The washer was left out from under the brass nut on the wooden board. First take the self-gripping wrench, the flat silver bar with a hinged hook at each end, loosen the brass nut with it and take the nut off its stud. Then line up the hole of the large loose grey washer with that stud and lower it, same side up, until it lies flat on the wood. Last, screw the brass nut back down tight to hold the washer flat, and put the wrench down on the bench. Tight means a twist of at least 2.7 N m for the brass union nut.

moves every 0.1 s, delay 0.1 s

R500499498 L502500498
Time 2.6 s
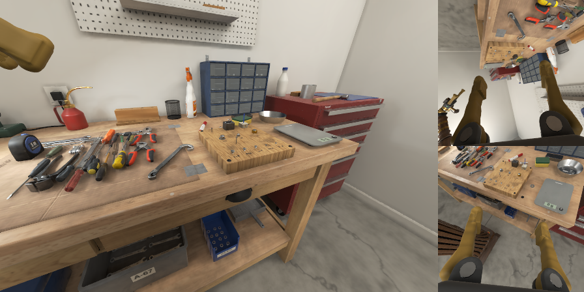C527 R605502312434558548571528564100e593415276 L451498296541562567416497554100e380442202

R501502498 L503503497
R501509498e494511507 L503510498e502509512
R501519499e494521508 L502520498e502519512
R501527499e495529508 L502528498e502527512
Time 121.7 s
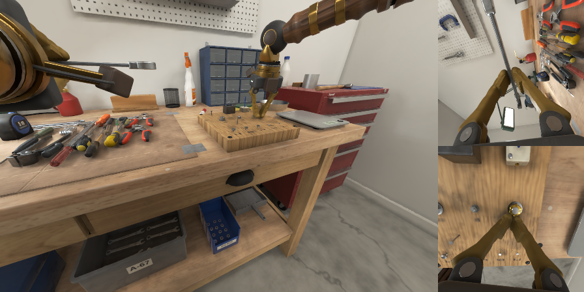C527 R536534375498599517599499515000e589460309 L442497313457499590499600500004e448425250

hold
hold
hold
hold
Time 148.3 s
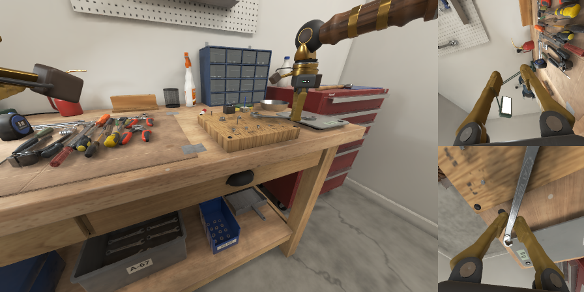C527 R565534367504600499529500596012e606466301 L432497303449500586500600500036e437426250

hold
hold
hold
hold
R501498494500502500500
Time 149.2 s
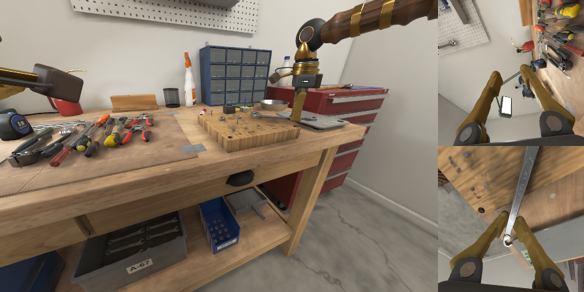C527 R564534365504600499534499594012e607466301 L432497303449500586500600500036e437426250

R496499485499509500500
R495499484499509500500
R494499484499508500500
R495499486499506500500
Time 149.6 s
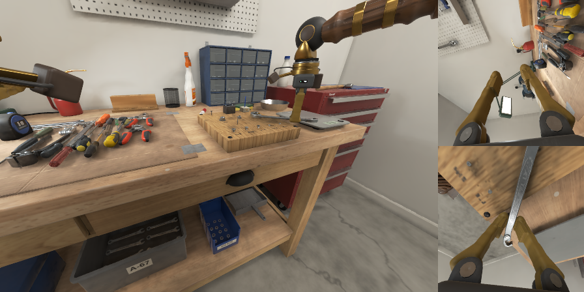C527 R562534363504600499543499590012e607466300 L432497303449500586500600500036e437426249

hold
hold
R499498491
hold
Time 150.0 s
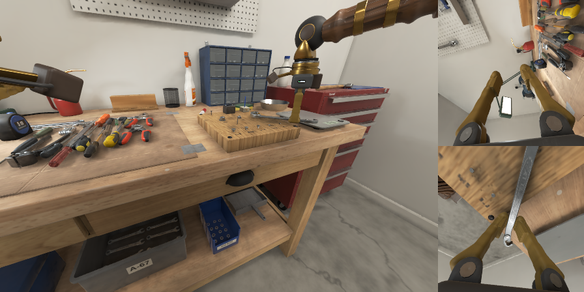C527 R561534361504600499548499588012e608465299 L432497303449500586500600500036e437426249

hold
R497498489499502500500
R495497487499504500500
R493497485499505500500
R492497483498506500500
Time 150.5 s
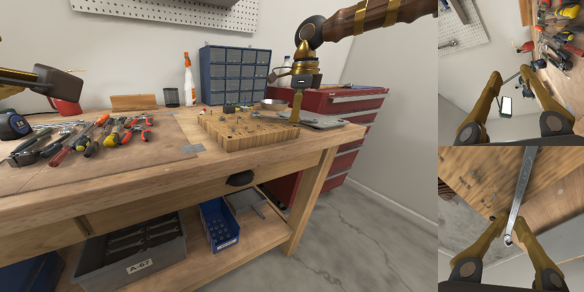C527 R560534360504600499551499586012e608465299 L432497303449500586499600500036e437426249

R490497482498507500500
R489497482498507500500
R488497482498507500500
R487497482498506501500
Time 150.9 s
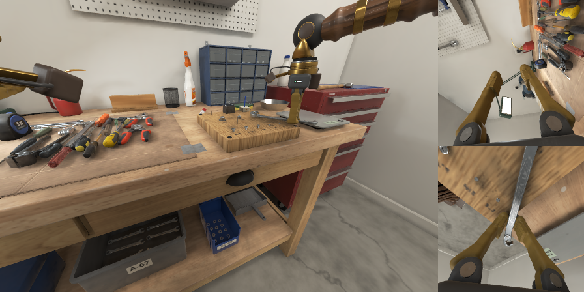C527 R559534358505600499557498582013e608465299 L432497303449500586499600500036e437426249

R489497483498504501500
hold
hold
hold
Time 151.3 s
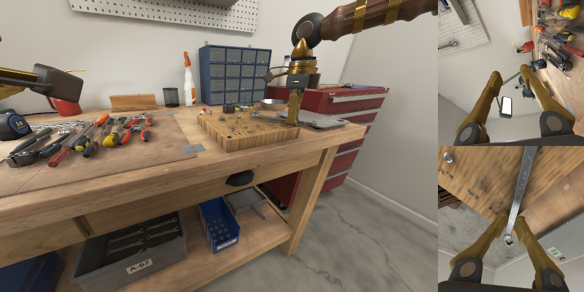C527 R557534357505600499562498579013e607465299 L432497303449500586499600500036e437426249

hold
R490497485498501501500
R488496484498502501500
R487496482498503501500
R485496482498504501500
R485496482498504501500
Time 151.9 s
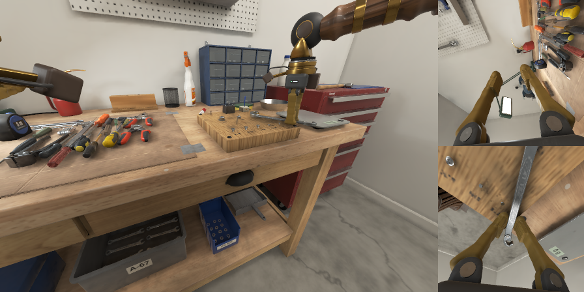C527 R556534356505600499565498576013e607464299 L432497302449500586499600500036e437426249

R485496482498503501500
R486496483
hold
hold
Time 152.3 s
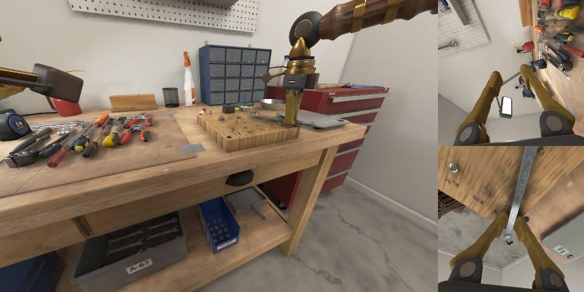C527 R555534355505600499568497573013e607464299 L432497303449500586499600500036e437426249

hold
R492496489
R495496492
R498496495498497502500
R501497498
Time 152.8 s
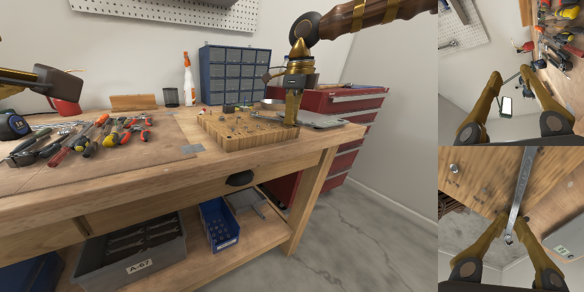C527 R555534355505600498568498573013e607464299 L432497302449500586499600500036e437426249

R503497501499494501500
R504496503499492501500
R503496506500493500500
R500496507500495500500
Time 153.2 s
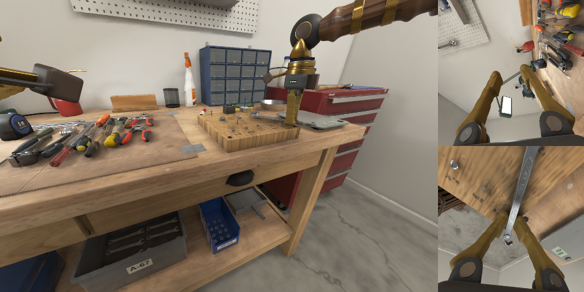C527 R557533357504600497563500577013e607465300 L432497303449500586500600500036e437426250

R496496507
R494494506
R494491504502500501500
R495487502502500502500
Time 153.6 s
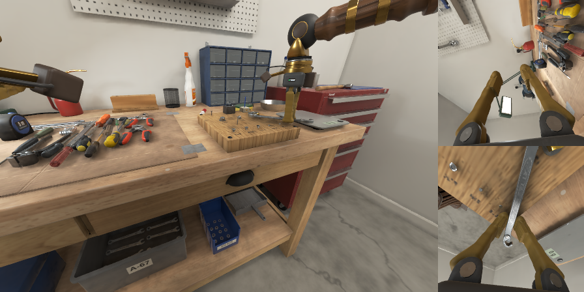C527 R556533360504600497561500579012e605464302 L432497303449500586500600500036e437426250

R496482500502501502500
R497479498
R498483497
R499489497500501501500
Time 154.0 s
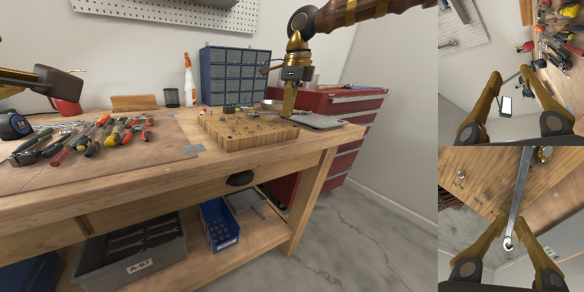C527 R554528361502600499561500579013e604463302 L432497303449500586500600500036e437426250

hold
hold
hold
R497503495500505500500
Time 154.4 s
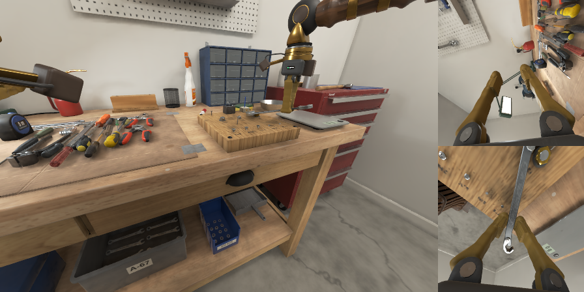C527 R554526360502600499562500579012e604462301 L432497303449500586500600500036e437426250

R492508493500510500500
R488513490501515500500
R487515490501516500500
R490515492501512501500
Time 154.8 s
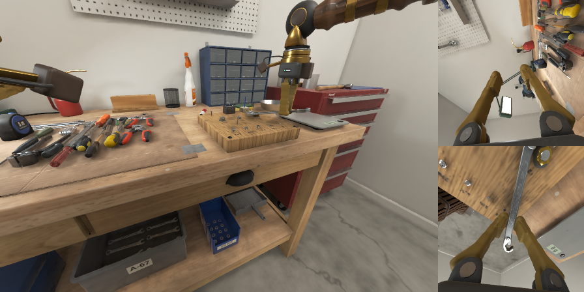C527 R551529359501600499570500571013e604462302 L432497303449500586500600500036e437426250

R495513494
R499510496
R500508498501501501500
hold
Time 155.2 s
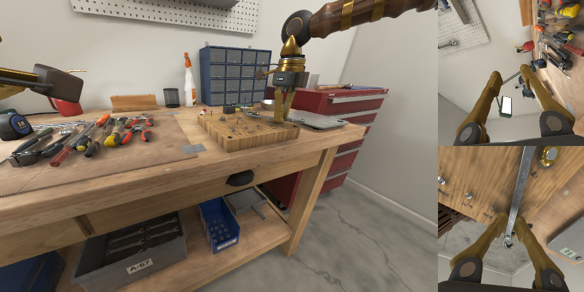C527 R549533358500600500576500565012e604464302 L432497303449500586500600500036e437426250

R501502498
hold
R501499498500500500513
hold
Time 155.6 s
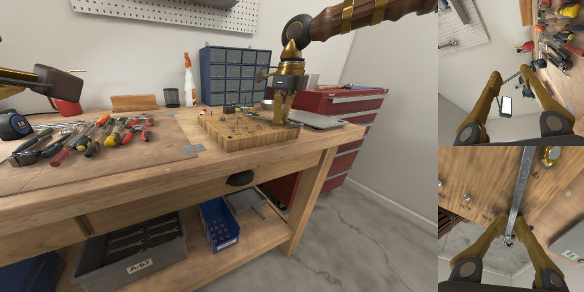C527 R549534358500600501576500565012e604464302 L432497303449500586500600500036e437426250

hold
hold
R501497498
R499489501
